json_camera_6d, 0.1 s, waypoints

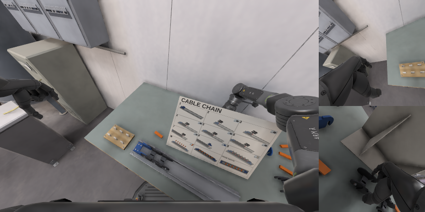R 386 102 694, -22 57 79, -46 66 -60, 47, tips 15 2 124, 15 85 125, 7 44 74, -10 40 66, -22 39 60. L -402 -1 386, 0 66 75, 0 75 -66, 49, tips 15 -3 124, 15 -90 125, 6 -43 74, -10 -40 66, -21 -39 60. Base. Head 0 48. Camera 624, 0 -67 -74
{"right": {"position": [0.386, 0.102, 0.694], "rotation": [0.862, 0.493, -0.117, -0.458, 0.658, -0.598], "gripper": 0.047, "thumb": [0.015, 0.002, 0.124], "index": [0.015, 0.085, 0.125], "middle": [0.007, 0.044, 0.074], "ring": [-0.010, 0.040, 0.066], "little": [-0.022, 0.039, 0.060]}, "left": {"position": [-0.402, -0.001, 0.386], "rotation": [1.000, 0.000, 0.005, 0.003, 0.747, -0.664], "gripper": 0.049, "thumb": [0.015, -0.003, 0.124], "index": [0.015, -0.090, 0.125], "middle": [0.006, -0.043, 0.074], "ring": [-0.010, -0.040, 0.066], "little": [-0.021, -0.039, 0.060]}, "base": [0.000, 0.000, 0.000], "head": [-0.001, 0.837]}

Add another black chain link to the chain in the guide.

{"right": {"position": [0.387, 0.108, 0.701], "rotation": [0.862, 0.493, -0.117, -0.458, 0.659, -0.596], "gripper": 0.038, "thumb": [0.015, 0.008, 0.124], "index": [0.015, 0.079, 0.125], "middle": [0.007, 0.044, 0.074], "ring": [-0.010, 0.040, 0.066], "little": [-0.021, 0.039, 0.060]}, "left": {"position": [-0.402, -0.001, 0.385], "rotation": [1.000, 0.003, -0.005, -0.006, 0.747, -0.664], "gripper": 0.050, "thumb": [0.015, -0.003, 0.124], "index": [0.015, -0.090, 0.126], "middle": [0.006, -0.043, 0.074], "ring": [-0.010, -0.040, 0.066], "little": [-0.021, -0.039, 0.060]}, "base": [0.000, 0.000, 0.001], "head": [0.016, 0.830]}
